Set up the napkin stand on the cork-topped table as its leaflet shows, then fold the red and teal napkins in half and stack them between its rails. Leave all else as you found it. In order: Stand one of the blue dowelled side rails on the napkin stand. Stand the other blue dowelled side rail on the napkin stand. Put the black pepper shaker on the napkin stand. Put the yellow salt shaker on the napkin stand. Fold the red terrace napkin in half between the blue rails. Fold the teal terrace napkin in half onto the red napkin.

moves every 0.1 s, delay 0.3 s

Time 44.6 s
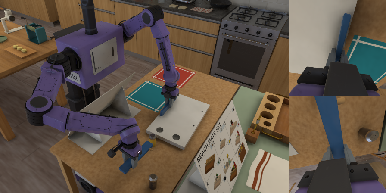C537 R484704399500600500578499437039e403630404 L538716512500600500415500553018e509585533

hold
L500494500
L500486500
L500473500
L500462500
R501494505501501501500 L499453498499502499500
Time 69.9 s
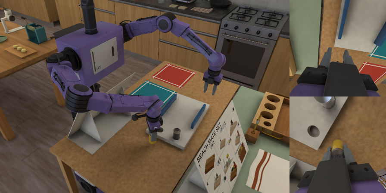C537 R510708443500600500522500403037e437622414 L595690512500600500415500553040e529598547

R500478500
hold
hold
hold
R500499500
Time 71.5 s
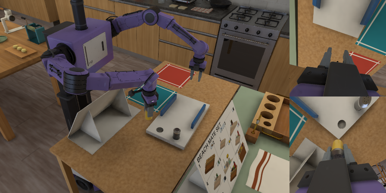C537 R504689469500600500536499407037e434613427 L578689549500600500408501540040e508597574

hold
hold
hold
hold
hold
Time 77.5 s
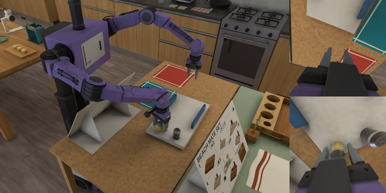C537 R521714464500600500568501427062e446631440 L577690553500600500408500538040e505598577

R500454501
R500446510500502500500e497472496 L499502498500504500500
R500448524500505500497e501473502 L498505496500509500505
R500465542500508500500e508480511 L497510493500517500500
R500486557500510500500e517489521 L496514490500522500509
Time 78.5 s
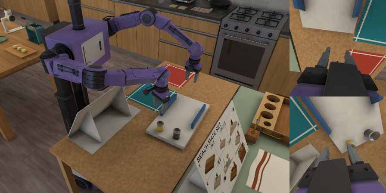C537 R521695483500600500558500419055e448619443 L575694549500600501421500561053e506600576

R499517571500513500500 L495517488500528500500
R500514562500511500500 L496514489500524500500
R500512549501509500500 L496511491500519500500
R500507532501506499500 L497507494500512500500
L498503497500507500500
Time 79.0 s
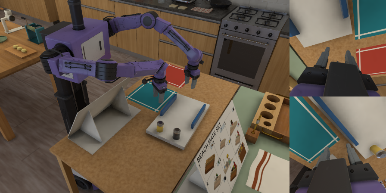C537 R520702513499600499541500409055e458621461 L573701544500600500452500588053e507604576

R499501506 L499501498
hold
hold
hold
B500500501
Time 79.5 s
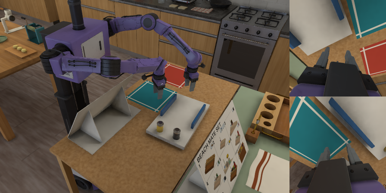C537 R520704523500600500535500406055e461622471 L572704542500600500466499594053e508606575

B503500508
B507500520
R501500501 L500501501 B512500536
B516501551
L501501503 B520501564
L501500503 B523502573
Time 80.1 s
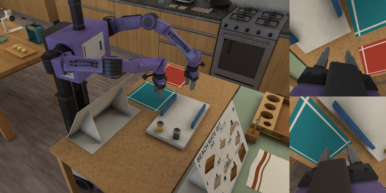C537 R522704526500600500538500407055e463622471 L573703546500600501463499593053e508607576

R500500501 L500500502 B526502579
B527502584
R500500501 L500501501500499500500 B527503585
L500500501 B527503584
B526502578
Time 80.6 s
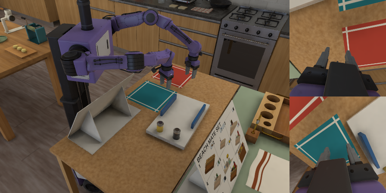C537 R535704551500600500557500418055e487622483 L580704583500600500443500582053e510606596

B523502569
L499499498 B519502561
B516502548
R499499499 L499499498 B512501533
R500500498 L500499498500501499500 B506501517
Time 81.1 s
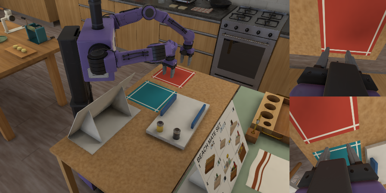C537 R541704584500600500577500436055e514622506 L577704626499600500423500563053e505606620

L501499497
R500499497
L500498498
hold
hold
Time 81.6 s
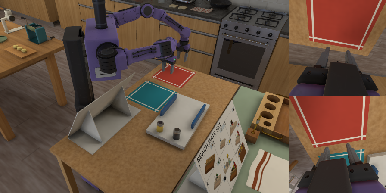C537 R542704594500600500582500443055e523622517 L573704639500600500418500557053e501606629

hold
hold
hold
R499508500 L499508500
R500518500 L499518500
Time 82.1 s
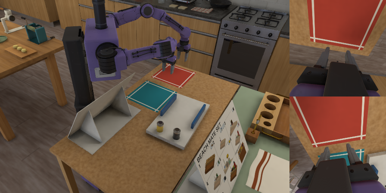C537 R542704594500600500582500443055e523622516 L574704639500600500418500557053e502606628

R500531500 L499532500
R500539500 L500540500
R499540500e496526507 L499542500
R499536500 L499537500
R500529500 L499529500
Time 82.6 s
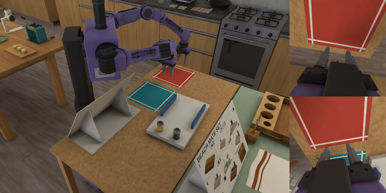C537 R542710593500600500582500443055e522625517 L573710638500600500418500557053e502609628

R500522500 L500522500
R500514499 L500514500
hold
hold
R500502500500501500497
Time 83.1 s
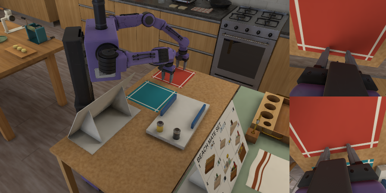C537 R541724593500600500582500443055e520634520 L573724638500600500418500557053e504621628

hold
hold
hold
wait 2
L500502500
R500502500500500500495 L500503500500500500495
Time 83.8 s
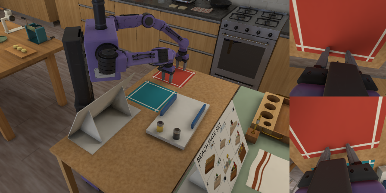C537 R541724593500600500582500442052e520634520 L573724638500600500418500557053e504623628

hold
hold
hold
R500503500500500500495 L500504500500500500495
hold
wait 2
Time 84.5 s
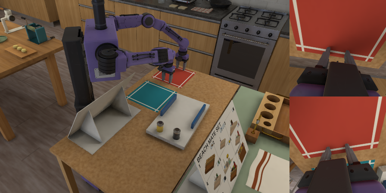C537 R541724593500600500582500442048e520634520 L573724638500600500418500557048e504623628

R501503499500500500496 L500503500500500500495
hold
L500504500
hold
R501502499499500500494 L500504499500500500496
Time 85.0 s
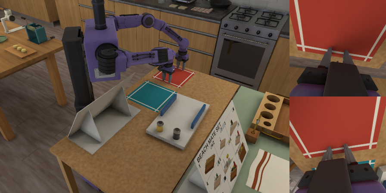C537 R541724593500600501582500442040e520634520 L573724638500600500418500557039e504623628

hold
R501503500
hold
R501503500500500500496 L501503500499500501493
hold
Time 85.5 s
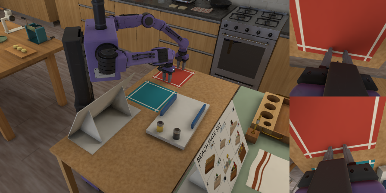C537 R541724593500600500582500442034e520634520 L573724638501600501418500557036e504622628

R501503499 L501504500
L500504500500500500500
R501503499500500500494 L500504500500500500497
hold
L501503500
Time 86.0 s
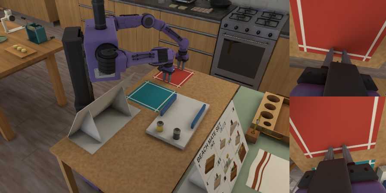C537 R541724593500600500582500442030e520634520 L573724638500600500418500558029e504623628

hold
R501503499499500500496 L500504500500500500494
hold
hold
L500503500
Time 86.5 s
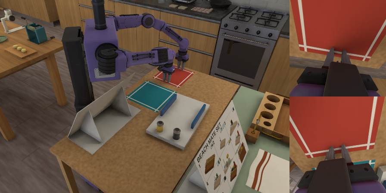C537 R541724593500600501582500442021e520634520 L573724638500600500418500558021e504623628

R501503499500500500495 L500504500500500500496
hold
hold
hold
R502503499500500500495 L501504500500500500494
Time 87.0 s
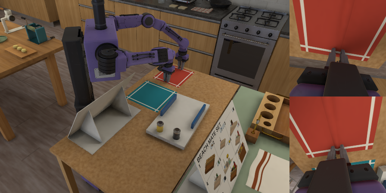C537 R541724593500600500582500442017e520634520 L573724638500600500418500558017e504623628

hold
hold
L501503500
R501503500499500500494 L501504500500500500494
R501503500499500500494 L501504500500500500494
R501503500500500500495 L501504500500500500495
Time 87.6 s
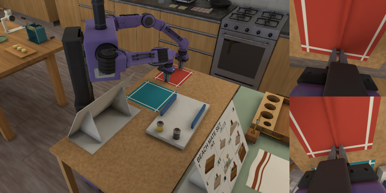C537 R541724593501600501582500442012e520634520 L573724638500600500418500558012e504623628

hold
hold
hold
hold
hold
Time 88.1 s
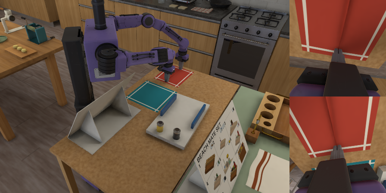C537 R541724593501600500582500442001e520634520 L573724638500600500418500558001e504623628

R501498500 L500498500
R501492500 L500492499
R501484500 L500484500
R501477500 L500477500500500500500
R499477500 L499476499
R500480501 L499480499
R500488501 L500487499
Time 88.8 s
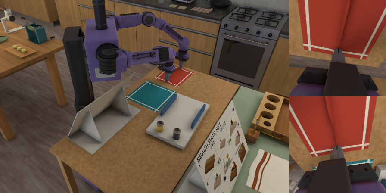C537 R542722594501600500582500442001e520632520 L573722638500600500418500558001e504620628

hold
R500498500 L500498500
hold
hold
hold
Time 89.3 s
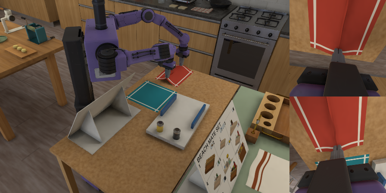C537 R542715594501600500582500442001e521628519 L573715638500600500418500558001e503614628

hold
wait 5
R500491500 L500490500
R500480500 L500480500
R500468500e503483493 L500468500
R500462499 L500462500
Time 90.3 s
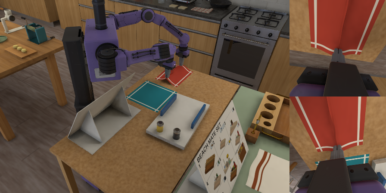C537 R542715594501600500582500442001e521627519 L573715638500600500418500558001e503614628

R500459499 L500458500
R500458500499500501500 L500457500
R500457500 L500457499
R500457499e500479494 L499457499
R500456494500497500500e502478488 L496456496500498501500
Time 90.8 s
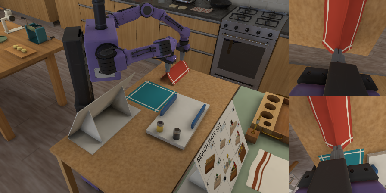C537 R542702594501600501582500442001e522621516 L573702638501600500418500558001e501605629

R500457487500494500500e503478481 L492456493500495501500
R500463473500489500500e506478469 L482462484500489501500
R500470460500484501500e508482458 L473470476500483500500
R500478450500479501500e509487448 L464479468500479500500
R500484445499477501500e507492445 L460484463500477501500
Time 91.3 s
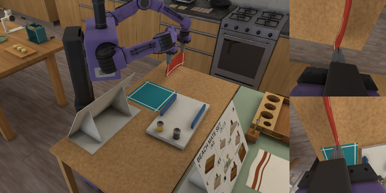C537 R542684592500600500584500445001e523611513 L572684637500600500417500555001e497593628

R501487445499476501500e504495445 L458487461500476501500
R502488446499475500500e501497446 L457488459500475501500
R502489448499475501500e499500449 L457489458500475501500
R502489451499476500500e497503452 L458489458499476501500
R502491459499480501500e496504461 L464491463499480501500
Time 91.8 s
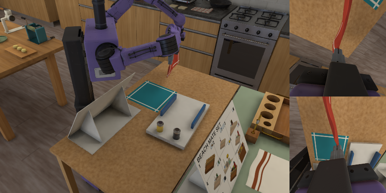C537 R542675571500600501596500472001e526605492 L557675623500600500404500528001e488576621

R502493468499484500500e495501470 L471493471499484501500
R501496481499490500500 L483496482500490501500
hold
R501500498 L498500498
hold
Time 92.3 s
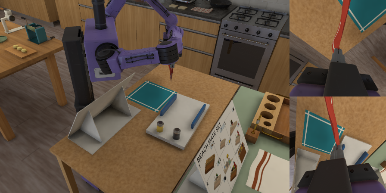C537 R543671554500600500600500501001e525606474 L542671608500600500400500499001e477565608

hold
hold
hold
hold
hold
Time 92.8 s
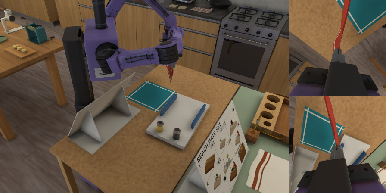C537 R544671553500600499600500504001e524605472 L541671607499600500400499496001e475564606

hold
B500500493
R499500500500499500500 B500500481
R500500499 L500500499 B500500465
B500500452
R500500497 L500499497 B500500441
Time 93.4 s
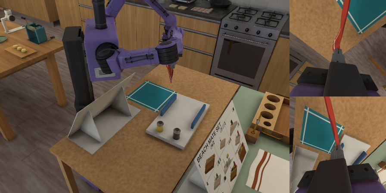C537 R544671552500600499600500503001e524605471 L541671606499600500400499497001e476564606

B500500432
B501500425
R499500499500501500500 L500500499 B501500422
B501500421
R500500499 B501500423
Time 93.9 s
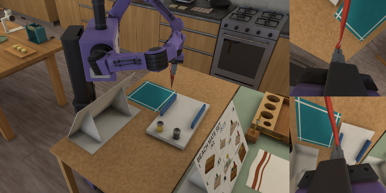C537 R543671532500600499599500486001e510605455 L550671585499600500401499514001e485564597

B501500428
B501500436
B501500446
B501500458
R501500502 L500500502 B501500472
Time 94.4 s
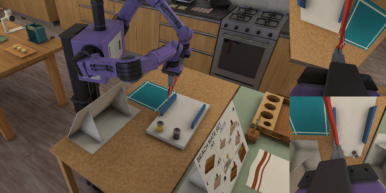C537 R535671500500600500591500459001e482605436 L557671550499600501409499540001e497564579

B501500487
R501500503 L500500503499500500500
hold
hold
hold
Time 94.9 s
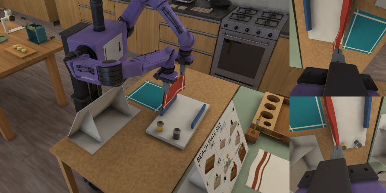C537 R528671487500600500585500448001e467605430 L556671533500600501415499552001e501564569

hold
hold
hold
hold
hold
